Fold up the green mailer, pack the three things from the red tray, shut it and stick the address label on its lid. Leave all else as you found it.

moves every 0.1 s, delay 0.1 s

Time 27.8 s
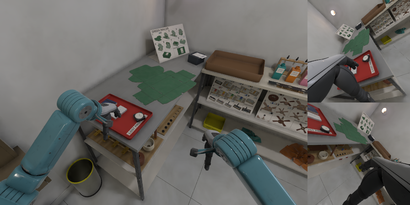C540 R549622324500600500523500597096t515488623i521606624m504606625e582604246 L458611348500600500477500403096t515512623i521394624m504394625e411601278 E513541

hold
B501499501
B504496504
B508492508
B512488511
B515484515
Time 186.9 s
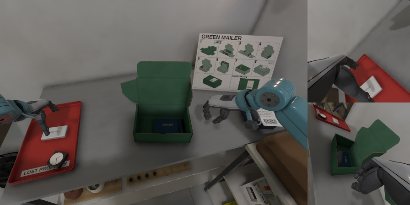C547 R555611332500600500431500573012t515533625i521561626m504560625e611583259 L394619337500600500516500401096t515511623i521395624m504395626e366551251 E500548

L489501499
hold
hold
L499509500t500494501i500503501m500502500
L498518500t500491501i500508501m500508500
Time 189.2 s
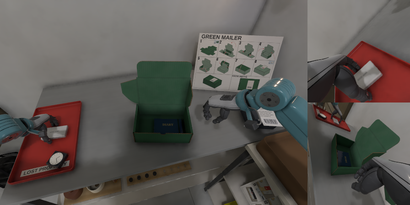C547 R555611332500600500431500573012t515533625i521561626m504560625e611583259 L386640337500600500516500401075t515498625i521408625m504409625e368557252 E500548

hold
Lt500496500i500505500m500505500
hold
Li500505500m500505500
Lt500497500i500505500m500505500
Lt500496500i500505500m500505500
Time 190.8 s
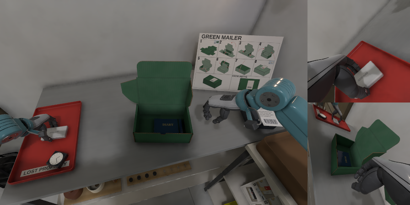C547 R555611332500600500431500573012t515533625i521561626m504560625e611583259 L386640337500600500516500401052t515488624i521422625m504421625e368557252 E500548

hold
hold
L500490500
L500478500
L500463500
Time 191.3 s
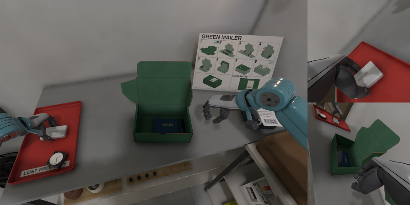C547 R555611332500600500431500573012t515533625i521561626m504560625e611583259 L386638337500600500516500401052t515488624i520422625m504421625e368557252 E500548

L502453500
L513453502500501500500
L525461503500502500500
L539477504499503500500
L548491505499504500500
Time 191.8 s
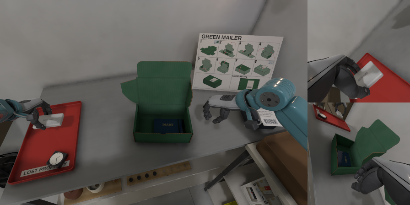C547 R555611332500600500431500573012t515533625i521561626m504560625e611583259 L393616337500600500515500401052t515488624i520422625m504421625e365548249 E500548

L552498506500504500500
L553499506500504500500
L553499505500504500500e515518527
L553499505500504500500e518517529
L553499505500505500500e521518529
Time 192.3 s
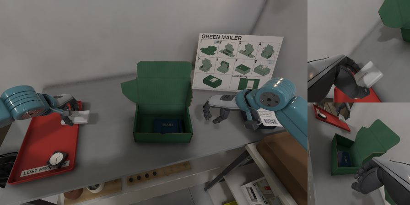C547 R555611332500600500431500573012t515533625i521561626m504560625e611583259 L422615340500600500507500400052t515488624i520422625m504421625e371558261 E500548

L553499505500505499500e525518530
L552499505500504499500e528517530
L552499506500504500500e531516530
L553499505500504500500e534514529
L553499505501503500500e537513528
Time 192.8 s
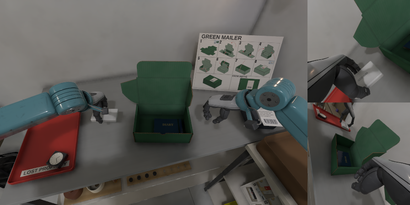C547 R555611332500600500431500573012t515533625i521561626m504560625e611583259 L451614342500600499499499400052t515488624i520422625m504421625e386567277 E500548

L552499504e539512526
L552499504500501500500e542510525
L553499504e544507523
L553499503e546505520
L552499503e547503517
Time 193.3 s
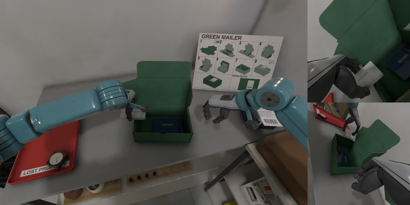C547 R555611332500600500431500573012t515533625i521561626m504560625e611583259 L479614344500600500497500400052t515488624i520422625m504421625e408573291 E500548

L552499503e548502514
L553499504e549500511
L552501503e549498508
L547510503e545500502
L539522504e539504497
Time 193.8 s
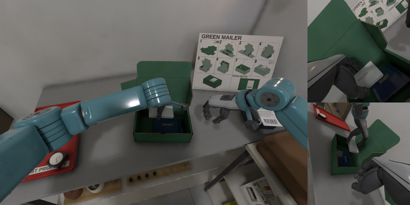C547 R555611332500600500431500573012t515533625i521561626m504560625e611583259 L508615346500600499497499400052t515488624i520422625m504421625e435573298 E500548

L523537503e525511492
L508545502e512516489
L500537500e504513491
L499523500e501508495
L499516500
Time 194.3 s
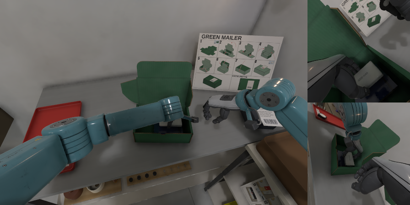C547 R555611332500600500431500573012t515533625i521561626m504560625e611583259 L516633347500600500497500400052t515488624i520422625m504421625e448578294 E500548

L499514500
L499508500
hold
hold
Lt501471494i500519496m501511498
L500499500t500490499i500507499m500504499
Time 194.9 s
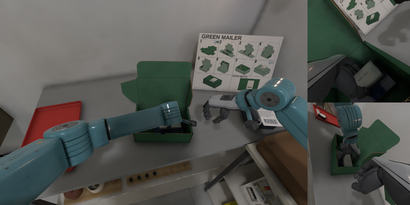C547 R555611332500600500431500573012t515533625i521561626m504560625e611583259 L516637347500600500497500400052t515488624i520422625m504421625e448580293 E500548

L500498500t500501500i500499500m500499500
L500496500t500501500m500499500
L500490500t500501500i500498500m500498500
L500482500t500501500i500498500m500498500
L500467500t500505500i500494500m500495500
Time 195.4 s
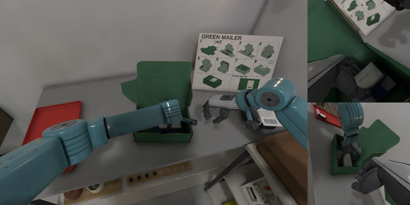C547 R555611332500600500431500573012t515533625i521561626m504560625e611583259 L516634347500600500497500400057t515491624i521420625m504419625e447580294 E500548

L498455500t500504500m500494500
L488454499t500502500m500496500e484483512
L475462498t500499500e472486510
L461478497499501500500t500498500e460494503
L451493496499502500500e451500496
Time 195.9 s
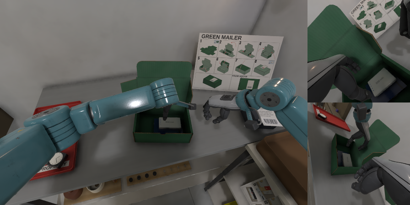C547 R555611332500600500431500573012t515533625i521561626m504560625e611583259 L509613346500600501496501400065t515494624i521414625m504414625e440573298 E500548

L447501495500502501500
L447502495500502501500
L447501495499502500500
L447501495499502500500
L447501494499502500500e452491479
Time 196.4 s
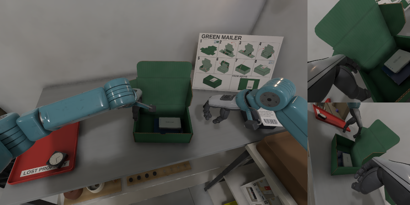C547 R555611332500600500431500573012t515533625i521561626m504560625e611583259 L480613344500600500492500400064t515493624i521414625m504414625e413573293 E500548

L448502492500502500500e453488476
L450502487500503500500
L452504480499503500500
L453504475499503500500
L455505473500504500500
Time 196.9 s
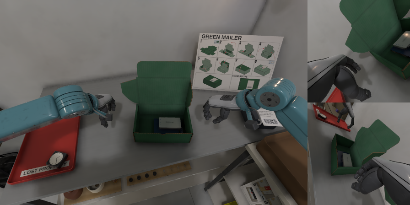C547 R555611332500600500431500573012t515533625i521561626m504560625e611583259 L453614337500600500487500401064t515493624i521414625m504414625e387568279 E500548

L456505472500504500500
L456505472499503501500
L455505472499503500500
L455505472500504500500
L456505471500504500500
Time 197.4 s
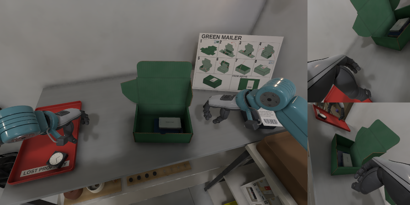C547 R555611332500600500431500573012t515533625i521561626m504560625e611583259 L428616322500600500480500402064t515493624i521414625m504414625e368555255 E500548

L456505471499504500500
L455505472499504500500
L458504474500503500500
L474502484
L492501494
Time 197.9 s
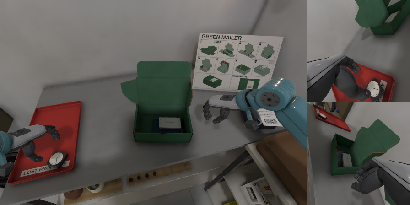C547 R555611332500600500431500573012t515533625i521561626m504560625e611583259 L405619308500600500474500404064t515493624i521414625m504414625e362534235 E500548

hold
hold
hold
hold
L500514500
L500527499
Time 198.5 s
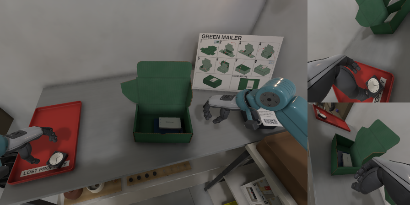C547 R555611332500600500431500573012t515533625i521561626m504560625e611583259 L404619307500600500474500404064t515493624i521414625m504414625e362532233 E500548

L500532499
L499530499500499500500
L500525498
L500520499
L500517500
